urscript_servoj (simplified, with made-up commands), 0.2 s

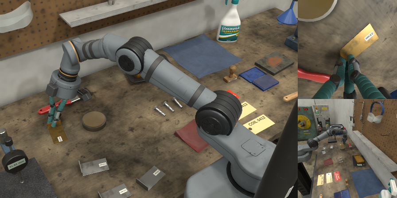R joints -3 -21 65 51 5 64 -86, 689 324 21, 5 37 -93, -99 15 0, 7. Torso joints 795. Base. Camera -207 590 917, 59 -47 -66, -59 -81 5
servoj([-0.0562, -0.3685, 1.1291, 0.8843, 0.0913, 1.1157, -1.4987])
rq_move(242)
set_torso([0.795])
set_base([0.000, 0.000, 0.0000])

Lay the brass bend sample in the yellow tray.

servoj([-0.0602, -0.3581, 1.0879, 0.8782, 0.0635, 1.1702, -1.5015])
rq_move(255)
set_base([0.000, 0.000, 0.0001])
